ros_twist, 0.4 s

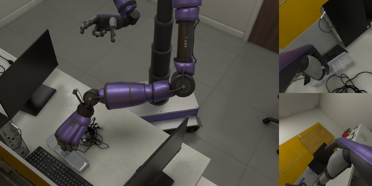R 454 60 1073, 43 90 0, 89 -42 17, 168, tips 26 -19 216, 41 182 219, 11 184 219, -17 71 115, -37 68 105. L 695 686 829, 14 11 -98, -74 -65 -17, 0, tips 26 -72 214, 31 -92 219, 11 -78 111, -17 -75 99, -39 -73 90. Camera 471 1529 2286, -12 -62 -78, -98 17 2

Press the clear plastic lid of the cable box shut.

right_twist: {linear: {x: 0.000, y: 0.000, z: 0.000}, angular: {x: 0.00, y: 0.00, z: 0.00}}
right_gripper: {position: 0.168}
right_thumb: {thumb_x: 0.000, thumb_y: 0.000, thumb_z: 0.000}
right_index: {index_x: 0.000, index_y: 0.000, index_z: 0.000}
right_middle: {middle_x: 0.000, middle_y: 0.000, middle_z: 0.000}
right_ring: {ring_x: 0.000, ring_y: 0.000, ring_z: 0.000}
right_little: {little_x: 0.000, little_y: 0.000, little_z: 0.000}
left_twist: {linear: {x: -0.001, y: 0.000, z: -0.004}, angular: {x: 0.00, y: 0.00, z: 0.00}}
left_gripper: {position: 0.000}
left_thumb: {thumb_x: 0.002, thumb_y: -0.008, thumb_z: -0.006}
left_index: {index_x: 0.005, index_y: 0.009, index_z: -0.006}
left_middle: {middle_x: 0.000, middle_y: -0.002, middle_z: -0.005}
left_ring: {ring_x: 0.000, ring_y: -0.002, ring_z: -0.006}
left_little: {little_x: -0.001, little_y: -0.003, little_z: -0.003}
